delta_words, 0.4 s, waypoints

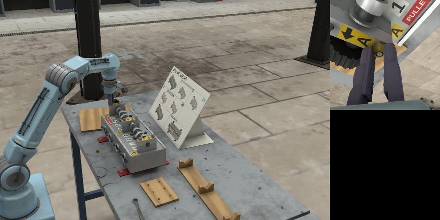R -252 740 1611, -1 100 -1, -36 -1 -93, 12. Base. Camera 922, 1 43 90, 100 -1 0

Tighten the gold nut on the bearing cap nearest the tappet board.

R left 3 away 3 tipnear 1 cw 44 tipright 1 close 12 B500500500
